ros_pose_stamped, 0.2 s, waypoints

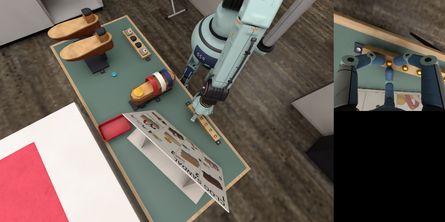R 376 168 19, 0 -1 -100, 41 91 -1, 20, tips 0 -18 132, 15 9 132, -16 9 132. Base. Camera 708 184 746, -31 -17 -94, -65 75 7
pose: {position: {x: 0.3762, y: 0.1683, z: 0.0191}, orientation: {x: -0.211, y: -0.977, z: 0.005, w: 0.000}}
gripper: {position: 0.0197}
thumb: {thumb_x: 0.0000, thumb_y: -0.0179, thumb_z: 0.1325}
index: {index_x: 0.0152, index_y: 0.0092, index_z: 0.1323}
middle: {middle_x: -0.0155, middle_y: 0.0089, middle_z: 0.1323}
base: {forward: 0.0000, left: 0.0000, turn_left: 0.000}

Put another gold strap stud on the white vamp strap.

pose: {position: {x: 0.3762, y: 0.1682, z: 0.0182}, orientation: {x: -0.212, y: -0.977, z: 0.006, w: 0.000}}
gripper: {position: 0.0104}
thumb: {thumb_x: 0.0000, thumb_y: -0.0129, thumb_z: 0.1325}
index: {index_x: 0.0112, index_y: 0.0062, index_z: 0.1323}
middle: {middle_x: -0.0115, middle_y: 0.0069, middle_z: 0.1323}
base: {forward: 0.0000, left: 0.0002, turn_left: 0.000}
